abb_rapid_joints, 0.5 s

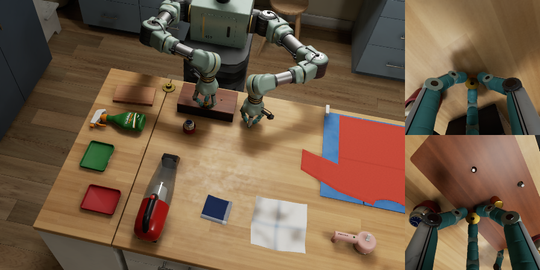R joints 111 6 -97 81 -104 107 105, 497 31 81, 0 0 -100, -40 92 0, 22, tips 0 -18 147, 18 5 146, -17 11 147. L joints 102 43 -95 100 -117 111 19, 504 232 17, 0 0 -100, 100 -2 0, 22, tips 0 18 147, 16 -9 147, -17 -10 147. Torso joints 266. Base. Camera 1658 226 1439, -59 -10 -80, -22 98 3
T_ROB_R: MoveAbsJ [110.6,6.4,-97.3,81.3,-103.6,107.4,105.4], vmax, fine, tool0;
T_ROB_R: g_MoveTo 22.2;
T_ROB_R: Set_thumb [0.0,-18.4,146.7];
T_ROB_R: Set_index [17.6,5.0,146.0];
T_ROB_R: Set_middle [-17.5,10.9,147.0];
T_ROB_L: MoveAbsJ [101.7,43.5,-95.2,100.1,-117.5,111.1,19.2], vmax, fine, tool0;
T_ROB_L: g_MoveTo 21.9;
T_ROB_L: Set_thumb [0.0,18.0,147.2];
T_ROB_L: Set_index [16.3,-9.5,146.7];
T_ROB_L: Set_middle [-17.2,-10.1,146.5];
Set_torso [265.8];
Set_base [0.0,0.0,0.0];

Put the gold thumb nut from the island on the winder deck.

T_ROB_R: MoveAbsJ [113.0,5.8,-98.5,74.4,-102.4,110.5,102.5], vmax, fine, tool0;
T_ROB_R: g_MoveTo 67.1;
T_ROB_R: Set_thumb [0.0,-41.8,146.3];
T_ROB_R: Set_index [36.8,21.0,146.8];
T_ROB_R: Set_middle [-36.1,21.2,146.7];
T_ROB_L: MoveAbsJ [103.6,43.0,-94.3,99.7,-117.1,113.9,24.4], vmax, fine, tool0;
T_ROB_L: g_MoveTo 4.2;
T_ROB_L: Set_thumb [0.0,6.6,142.1];
T_ROB_L: Set_index [3.0,-1.9,139.7];
T_ROB_L: Set_middle [-2.8,-1.9,139.5];
Set_base [0.0,0.1,0.0];
